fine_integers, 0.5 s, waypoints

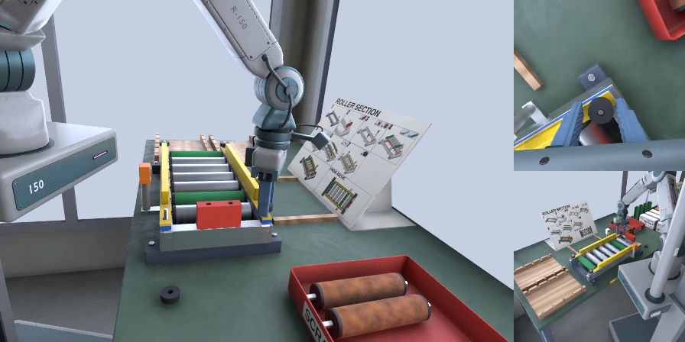R 580 13 95, 0 0 -100, -10 -99 0, 39. Base. Camera 601 -544 367, -7 94 -34, 99 11 9
57966,1333,9522,-31346,1612,3,3875,0,0,0

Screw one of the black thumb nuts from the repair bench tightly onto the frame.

57943,1382,9541,-31214,-2303,-95,2175,-2,0,-6
